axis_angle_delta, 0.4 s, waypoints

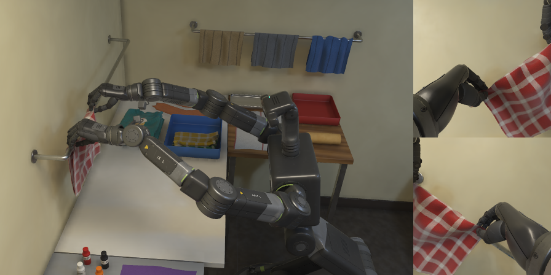R 777 -8 441, 69 10 -72, 71 10 70, 0, tips 16 39 123, 22 53 125, 4 55 125, -13 51 121, -28 51 109. L 776 204 440, 69 -9 -72, -71 10 -70, 0, tips 15 -37 124, 21 -51 126, 4 -52 125, -13 -49 121, -28 -49 109. Base. Camera 324 1351 1246, 3 -83 -55, -100 -6 4

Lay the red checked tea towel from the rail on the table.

right position: -0.9 -0.1 0.9; rotation: -0.03 0.99 0.13 0.1; gripper: 0.0; thumb: 0.1 1.1 -0.4; index: -0.1 -0.6 -0.2; middle: 0.1 -0.5 -0.2; ring: 0.0 0.0 0.0; little: 0.0 -0.1 0.0
left position: -1.0 0.0 1.0; thumb: 0.1 -1.2 -0.4; index: -0.1 1.0 -0.4; middle: 0.0 0.3 -0.1; ring: 0.0 0.0 0.0; little: 0.0 0.0 0.0
base: 0.0 0.0 0.0
